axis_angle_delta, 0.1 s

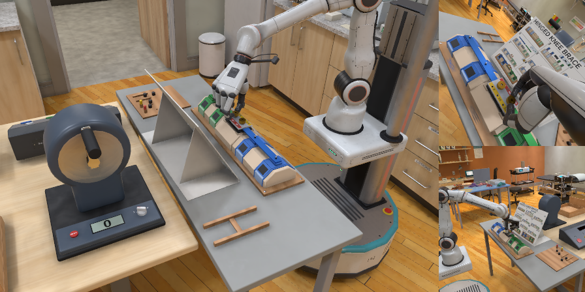R 557 -56 95, 0 0 -100, 84 54 0, 10, tips 24 43 154, 26 85 156, 9 63 99, -14 59 88, -30 58 79. Base. Camera 1107 1014 825, -34 -73 -59, -91 41 2

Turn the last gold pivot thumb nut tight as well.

position: -0.1 0.1 0.0; gripper: 1.7; thumb: -0.1 -0.5 0.0; index: 0.2 0.5 0.0; middle: 0.0 0.0 0.0; ring: 0.0 0.0 0.0; little: 0.0 0.0 0.0
base: 0.0 0.0 0.0
